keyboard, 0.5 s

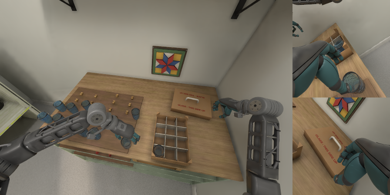R 412 538 340, 0 100 0, -17 0 99, 34, tips 15 22 124, 23 71 125, 6 71 125, -10 41 67. L -98 577 201, 0 100 0, -98 0 19, 70, tips 15 -4 125, 24 -89 126, 7 -89 125, -10 -40 66. Base. Camera 1573, 0 76 64, 100 0 0

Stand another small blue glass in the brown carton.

L> a12 f4 w3
